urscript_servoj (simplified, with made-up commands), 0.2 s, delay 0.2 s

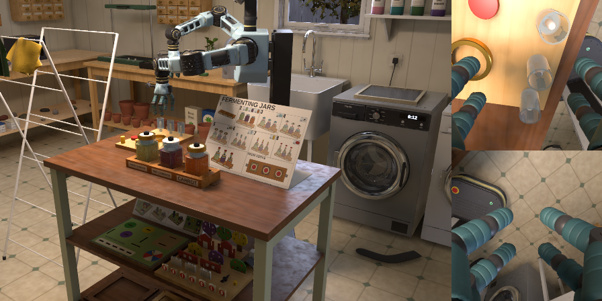R joints -48 133 43 103 -66 72 -72, 475 -253 230, 0 0 -100, 39 -92 0, 22, tips 19 -19 131, 19 19 131, -19 19 131, -19 -19 131. L joints 84 48 -94 107 -96 83 -50, 454 173 136, 0 -1 -100, -34 -94 1, 79, tips 19 48 131, 19 -48 131, -19 -48 131, -19 48 131. Torso joints 752. Base. Camera 25 2218 678, 6 -94 -34, -100 -7 1
right: servoj([-0.8459, 2.3170, 0.7495, 1.8060, -1.1495, 1.2484, -1.2554])
right: rq_move(205)
right: set_thumb([0.019, -0.019, 0.131])
right: set_index([0.019, 0.019, 0.131])
right: set_middle([-0.019, 0.019, 0.131])
right: set_ring([-0.019, -0.019, 0.131])
left: servoj([1.4723, 0.8345, -1.6462, 1.8628, -1.6736, 1.4406, -0.8759])
left: rq_move(74)
left: set_thumb([0.019, 0.048, 0.131])
left: set_index([0.019, -0.048, 0.131])
left: set_middle([-0.019, -0.048, 0.131])
left: set_ring([-0.019, 0.048, 0.131])
set_torso([0.752])
set_base([0.000, 0.000, 0.0000])

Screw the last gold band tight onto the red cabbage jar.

right: servoj([-0.8465, 2.3180, 0.7494, 1.8049, -1.1498, 1.2487, -1.2556])
right: rq_move(204)
right: set_thumb([0.019, -0.020, 0.131])
left: servoj([1.4042, 1.0008, -1.6543, 1.7683, -1.7060, 1.3674, -0.7393])
left: rq_move(73)
set_base([0.000, 0.000, 0.0001])
